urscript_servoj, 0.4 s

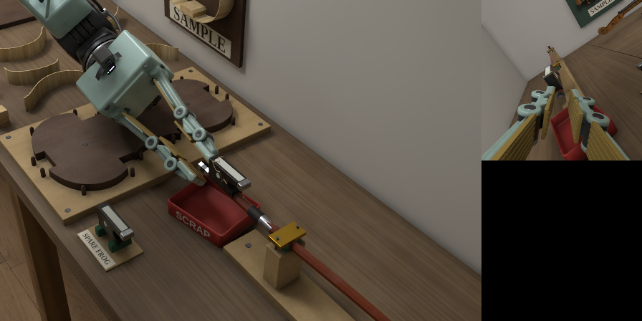R joints -10 75 71 -76 87 8, 955 -170 76, 0 -98 -17, -75 12 -65, 24. Torso joints 161. Camera 548 -731 657, 50 58 -64, 78 -62 5
servoj([-0.1743, 1.3146, 1.2338, -1.3275, 1.5232, 0.1324])
rq_move(221)
set_torso([0.161])

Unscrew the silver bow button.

servoj([-0.1750, 1.3182, 1.2319, -1.3330, 1.5310, 0.8001])
